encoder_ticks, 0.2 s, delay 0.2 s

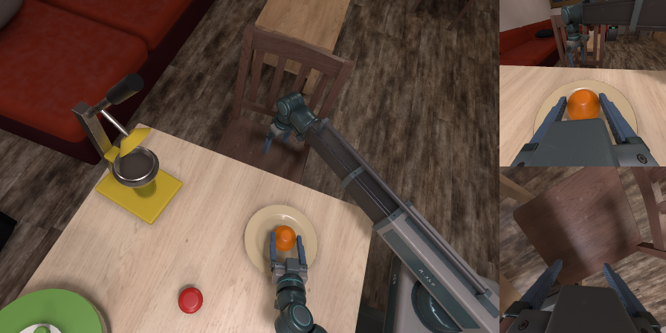R joints 34 121 161 0 -90 0, 614 -555 685, 0 0 -100, -56 -83 0, 80. L joints -21 3 11 58 -58 -73, 491 -186 815, 23 -86 -46, -97 -25 -1, 63. Torso joints 435. Camera 603 94 1648, 6 -48 -88, -93 -34 12
2438,121,161,2049,1028,2045,80,1806,3,11,2705,1384,1223,63,435

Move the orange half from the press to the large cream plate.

2438,121,161,2049,1028,2045,80,1807,2,11,2709,1384,1220,61,428
